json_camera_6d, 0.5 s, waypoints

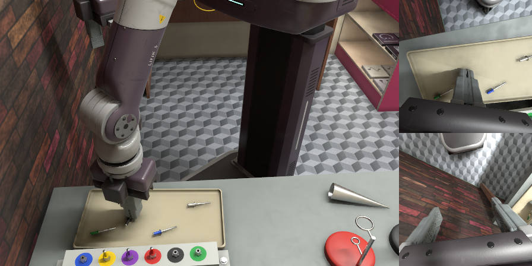R -192 -175 740, 0 76 65, 64 50 -59, 94. L -120 137 639, 1 72 69, 96 19 -22, 2. Camera 542, 0 -76 -65
{"right": {"position": [-0.192, -0.175, 0.740], "rotation": [0.770, -0.414, 0.486, 0.638, 0.500, -0.585], "gripper": 0.094}, "left": {"position": [-0.120, 0.137, 0.639], "rotation": [0.295, -0.662, 0.689, 0.955, 0.194, -0.223], "gripper": 0.002}}

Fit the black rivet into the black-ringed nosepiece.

{"right": {"position": [-0.192, -0.175, 0.740], "rotation": [0.770, -0.413, 0.486, 0.638, 0.500, -0.585], "gripper": 0.094}, "left": {"position": [-0.121, 0.136, 0.637], "rotation": [0.019, -0.687, 0.727, 1.000, 0.007, -0.020], "gripper": 0.000}}
